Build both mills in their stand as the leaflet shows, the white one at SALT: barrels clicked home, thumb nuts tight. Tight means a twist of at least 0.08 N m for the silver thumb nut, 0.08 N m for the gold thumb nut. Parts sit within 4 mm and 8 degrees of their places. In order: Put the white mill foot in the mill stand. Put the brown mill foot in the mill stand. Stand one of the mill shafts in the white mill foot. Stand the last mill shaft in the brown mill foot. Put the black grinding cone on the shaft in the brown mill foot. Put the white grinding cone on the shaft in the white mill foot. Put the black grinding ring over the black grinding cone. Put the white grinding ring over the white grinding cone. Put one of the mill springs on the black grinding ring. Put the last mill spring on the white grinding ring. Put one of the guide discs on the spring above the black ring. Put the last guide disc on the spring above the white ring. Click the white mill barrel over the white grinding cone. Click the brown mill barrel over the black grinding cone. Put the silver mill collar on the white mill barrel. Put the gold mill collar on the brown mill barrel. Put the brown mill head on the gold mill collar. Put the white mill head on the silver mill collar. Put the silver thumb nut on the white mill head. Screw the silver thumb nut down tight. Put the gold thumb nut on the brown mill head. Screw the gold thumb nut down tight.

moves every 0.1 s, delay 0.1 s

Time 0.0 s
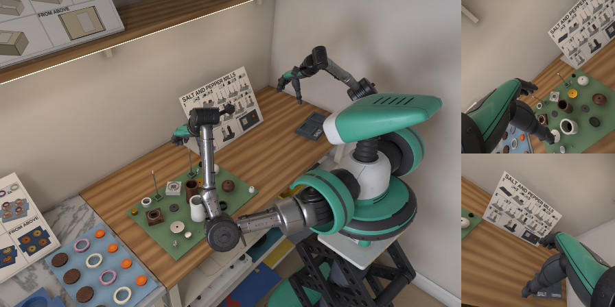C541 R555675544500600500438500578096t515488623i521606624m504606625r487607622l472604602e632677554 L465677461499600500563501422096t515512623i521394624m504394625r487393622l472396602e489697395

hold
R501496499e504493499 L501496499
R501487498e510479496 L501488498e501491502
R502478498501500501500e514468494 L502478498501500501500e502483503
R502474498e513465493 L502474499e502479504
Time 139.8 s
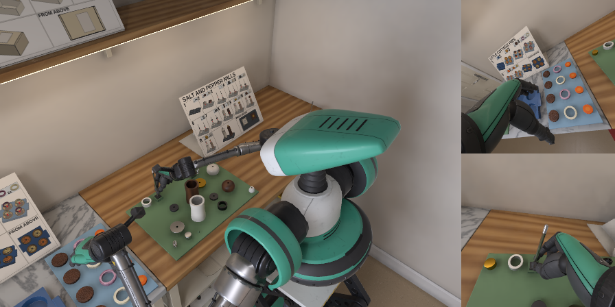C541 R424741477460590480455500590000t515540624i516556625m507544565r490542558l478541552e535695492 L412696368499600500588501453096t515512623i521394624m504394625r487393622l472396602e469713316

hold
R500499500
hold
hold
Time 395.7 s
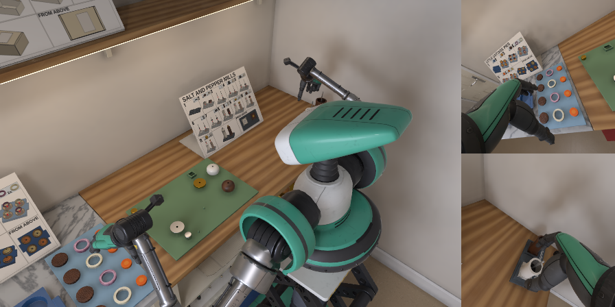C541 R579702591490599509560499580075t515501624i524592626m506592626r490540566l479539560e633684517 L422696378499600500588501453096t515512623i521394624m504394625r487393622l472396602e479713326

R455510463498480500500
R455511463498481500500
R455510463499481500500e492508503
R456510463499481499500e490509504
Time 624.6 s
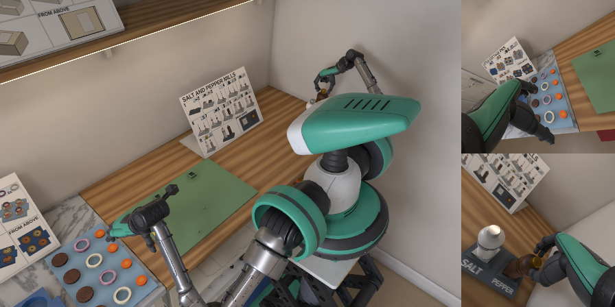C541 R610709616500600500415500553033t515522624i524571625m506571626r490540566l479539560e642680526 L430696387499600500588501453096t515512623i521394624m504394625r487393622l472396602e487713335

Rt500504500i500496500m500495500
Rt500504500i500496500m500496500
Ri500497500
Rt500504500
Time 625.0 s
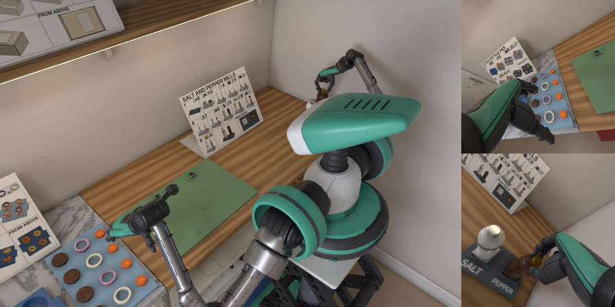C541 R610709616500600500415500553021t515528624i524565625m506564625r490540566l479539560e642680526 L430696387499600500588501453096t515512623i521394624m504394625r487393622l472396602e487713335

R501499501500510500500t501510497i499497499m500495498r500500499l500500499
R502499501500528499500t501515495i499495498m500493497r500500497l501500497
R501499500501542499500t501512496
R499499499501547500500t501513496i499493498m499491497r500500497l501501497
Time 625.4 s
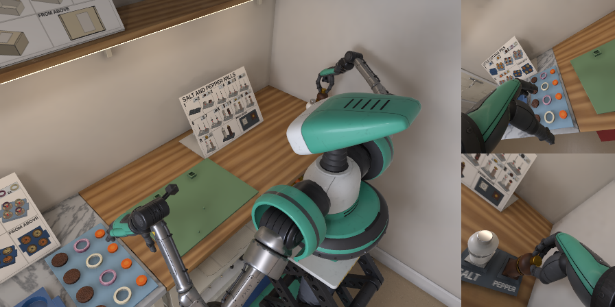C541 R611709616501600499432501573017t515531624i523563625m506563625r490540564l479539558e647677522 L430696387499600500588501453096t515512623i521394624m504394625r487393622l472396602e487713335

R499499500501548501500t501515496i499492498r500500497l501501497
R499499501501548500500t501517495i499491498m500490497
R499499501501549500500t502518494r500500497l500500498
R500499501501549500500t501516495i499493498m500491497l500500498
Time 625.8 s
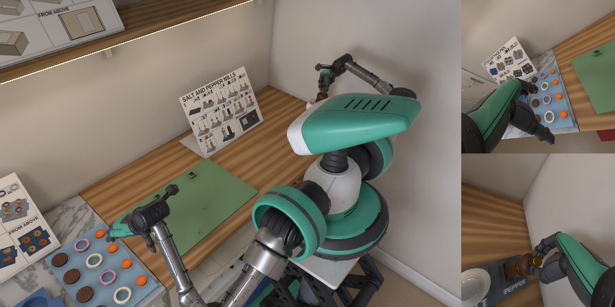C541 R610710616500600500494500600016t515531624i524562625m506562625r490540561l479540555e653668517 L430696387499600500588501453096t515512623i521394624m504394625r487393622l472396602e487713335

R502499501500549500500t501513496i499495498m499493497r500501497l500500498e468547524
R502500500500550500500t501511497i499496498m499494497l500501498
R499499500500549499500t501509498i499497499m500495498r500501498
R499500499499549499500t501508498r499501498
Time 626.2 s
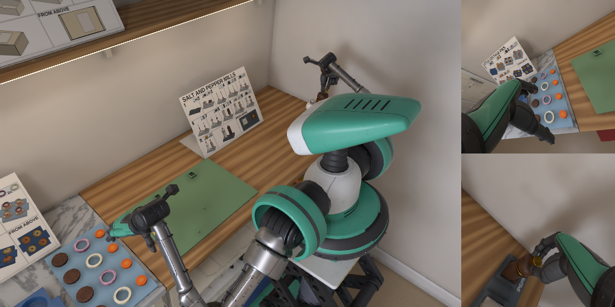C541 R611709617499600501553500585016t515531624i524562625m506562625r490541558l479540552e642683525 L430696387499600500588501453096t515512623i521394624m504394625r487393622l472396602e487713335

R498499498499540499500t501509498m500494498l500501499
R498499498499522498500r499501499
hold
hold
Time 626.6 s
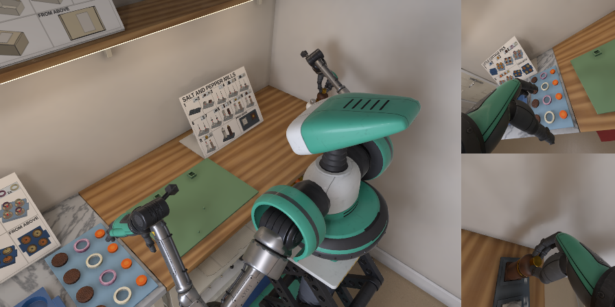C541 R611709617500600500589500545017t515530624i524562625m506563625r490542556l478542551e624688532 L430696387499600500588501453096t515512623i521394624m504394625r487393622l472396602e487713335

Rt500508498i499497499m500495498r500501500
R499500499t500504499i500498500m500497499
Rt500501500i500499500m500499500r500499500
Rt500499500i500501500m500501500r500499500
